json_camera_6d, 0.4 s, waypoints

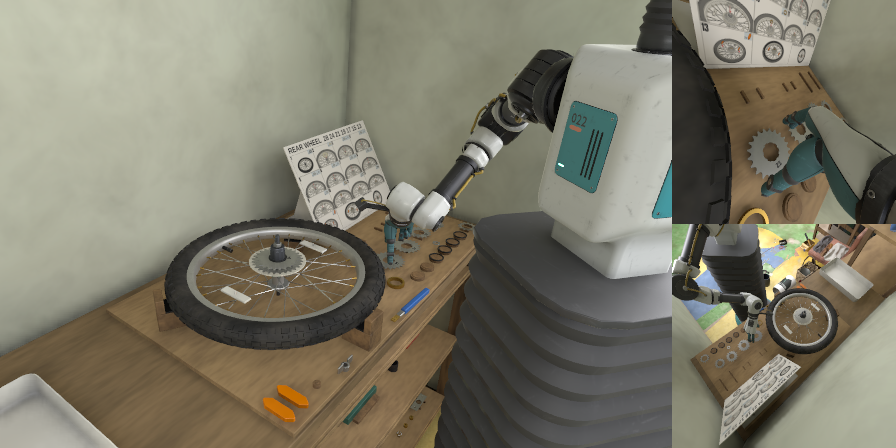R 149 69 1297, -4 88 47, 9 -46 88, 96, tips 15 -11 124, 24 104 125, 7 105 125, -10 40 66, -21 39 59. Base. Camera 1477, 4 -89 -45
{"arm": {"position": [0.149, 0.069, 1.297], "rotation": [-0.995, -0.076, 0.067, 0.095, -0.461, 0.882], "gripper": 0.096, "thumb": [0.015, -0.011, 0.124], "index": [0.024, 0.104, 0.125], "middle": [0.007, 0.105, 0.125], "ring": [-0.010, 0.040, 0.066], "little": [-0.021, 0.039, 0.059]}, "base": [0.000, 0.000, 0.000]}

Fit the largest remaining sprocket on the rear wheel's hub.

{"arm": {"position": [0.145, 0.096, 1.313], "rotation": [-0.995, -0.076, 0.067, 0.095, -0.461, 0.882], "gripper": 0.096, "thumb": [0.015, -0.011, 0.124], "index": [0.024, 0.104, 0.125], "middle": [0.007, 0.105, 0.125], "ring": [-0.010, 0.040, 0.066], "little": [-0.022, 0.039, 0.059]}, "base": [0.000, 0.000, 0.000]}
